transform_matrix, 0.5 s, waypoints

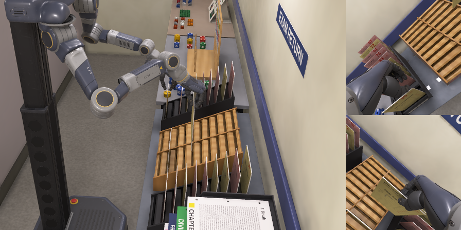R 584 -127 1143, -1 6 -100, 98 18 0, 0, tips 15 38 125, 22 52 126, 4 50 125, -13 48 122, -27 49 110. L 454 298 978, 0 0 -100, -99 12 0, 14, tips 15 -33 125, 21 -62 125, 4 -61 125, -12 -62 122, -27 -64 110. Base. Camera 546 -1626 2014, -3 85 -53, 100 5 3
right matrix: -0.176 0.984 -0.010 0.584 0.982 0.176 0.064 -0.127 0.065 0.002 -0.998 1.143; gripper: 0.000; thumb: 0.015 0.038 0.125; index: 0.022 0.052 0.126; middle: 0.004 0.050 0.125; ring: -0.013 0.048 0.122; little: -0.027 0.049 0.110
left matrix: -0.124 -0.992 0.003 0.454 -0.992 0.124 0.004 0.298 -0.004 -0.003 -1.000 0.978; gripper: 0.014; thumb: 0.015 -0.033 0.125; index: 0.021 -0.062 0.125; middle: 0.004 -0.061 0.125; ring: -0.012 -0.062 0.122; little: -0.027 -0.064 0.110
base: 0.000 0.000 0.000

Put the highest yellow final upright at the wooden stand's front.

right matrix: -0.177 0.984 -0.002 0.667 0.978 0.176 0.115 -0.108 0.114 0.018 -0.993 1.116; thumb: 0.014 0.051 0.120; index: 0.021 0.043 0.123; middle: 0.004 0.048 0.125; ring: -0.013 0.047 0.121; little: -0.027 0.048 0.110
left matrix: -0.108 -0.994 0.002 0.447 -0.994 0.108 0.004 0.385 -0.004 -0.001 -1.000 0.958; gripper: 0.013; index: 0.020 -0.062 0.125; middle: 0.004 -0.062 0.125
